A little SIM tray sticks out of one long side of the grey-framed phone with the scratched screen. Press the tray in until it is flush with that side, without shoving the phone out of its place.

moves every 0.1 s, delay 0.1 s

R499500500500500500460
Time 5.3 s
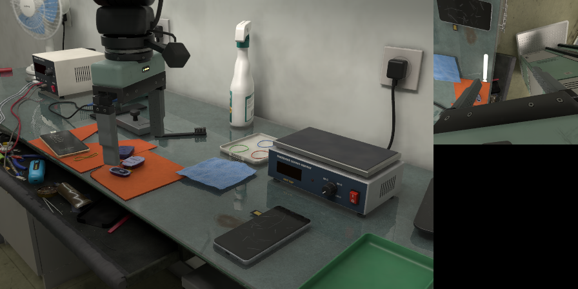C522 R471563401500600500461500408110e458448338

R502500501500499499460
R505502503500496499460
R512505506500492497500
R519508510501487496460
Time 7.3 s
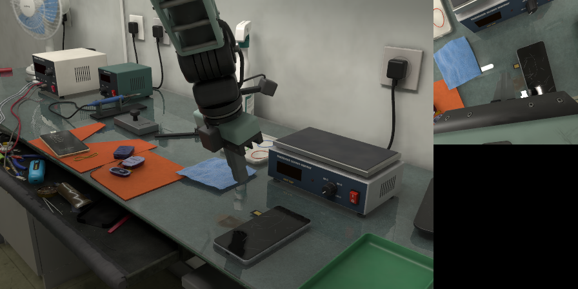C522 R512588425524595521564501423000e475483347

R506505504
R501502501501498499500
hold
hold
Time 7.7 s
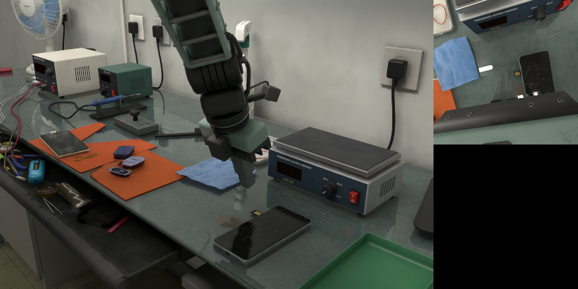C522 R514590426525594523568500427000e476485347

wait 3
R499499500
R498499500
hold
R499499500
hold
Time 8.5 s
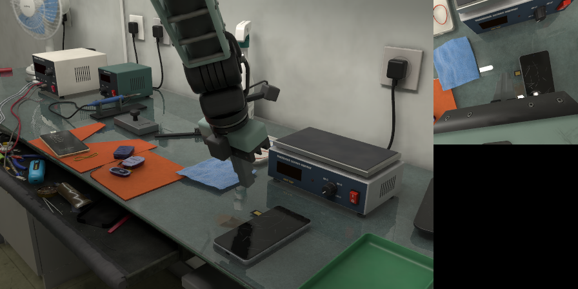C522 R514590426525594523568500426000e476485347

hold
R500515499
R500529498
R500530498
R501518499
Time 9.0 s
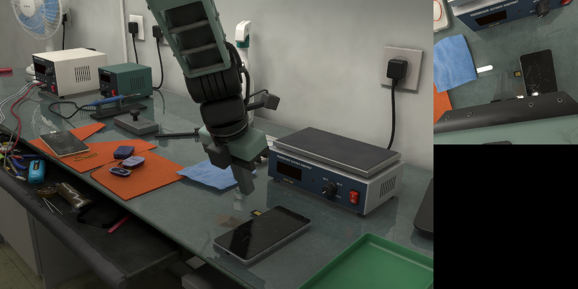C522 R514597426525594523568500426000e476490349

R500508499
R501504498e505505497
R502501497e505502496
R504501495
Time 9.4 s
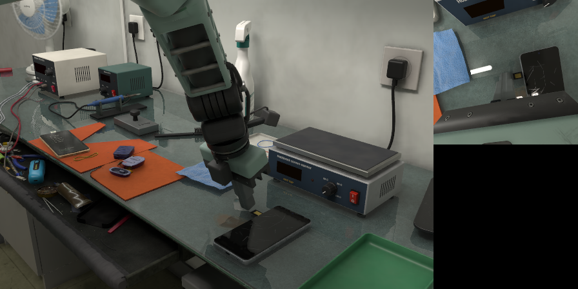C522 R514601426525594523568500427000e476492349

R502499497
hold
hold
hold
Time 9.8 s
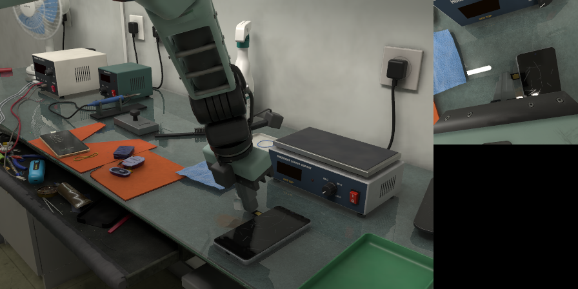C522 R516601424525594523568500426000e478492348

R501500498
R503500496
R505500494
R504499494
R504499494
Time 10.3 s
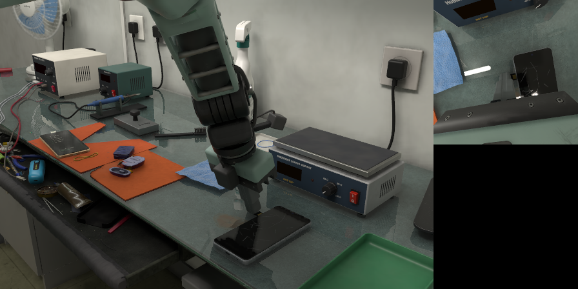C522 R517601422525594523568500426000e479492347

R504499495
R504499496
R502499497
hold
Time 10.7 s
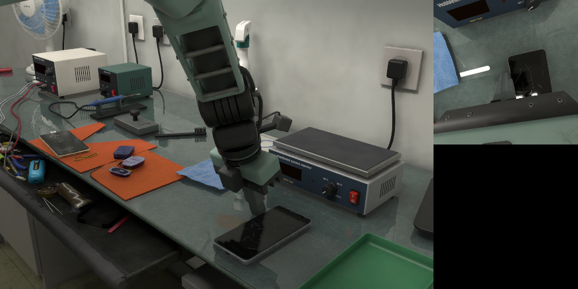C522 R519601421525594523568500426000e479492346

hold
hold
R498498501
R497495503
R496485504
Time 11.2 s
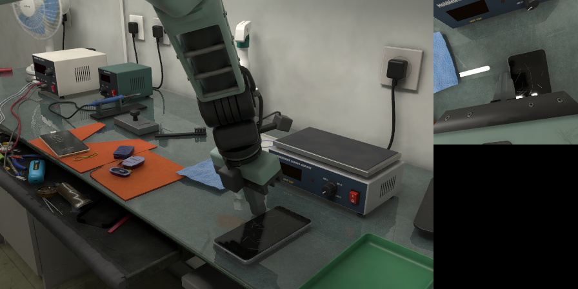C522 R518601421525594523568500426000e479491346

R496474504500500500540
R497463502500500500540
R498461500500500500540
R499467500500500500540
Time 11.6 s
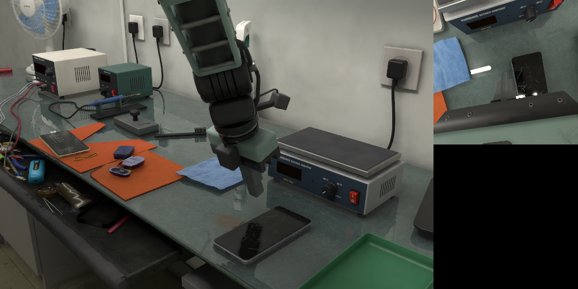C522 R517588422525594524568500426010e478482344

R499479500500500500540
R500490500499500500540
R500495500500500500540
R499499500500500500531
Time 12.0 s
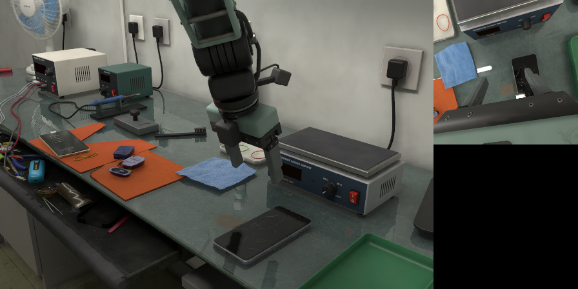C522 R517582422525594523568500426090e478479343

hold
R499500500
hold
hold
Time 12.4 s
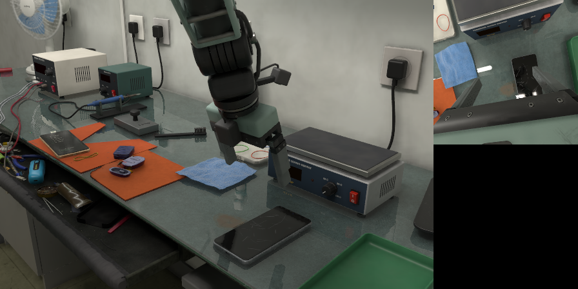C522 R517582422525594523568500426110e478479343

hold
hold
hold
hold
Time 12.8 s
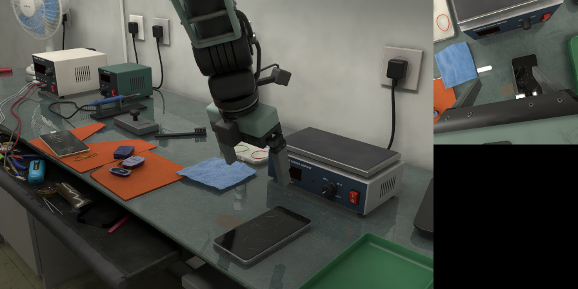C522 R517582422525594523568500426110e478479343

hold
hold
hold
hold
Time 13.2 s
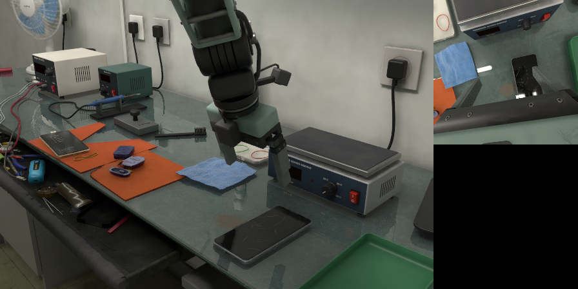C522 R517582422525594523568500426110e478479343

done
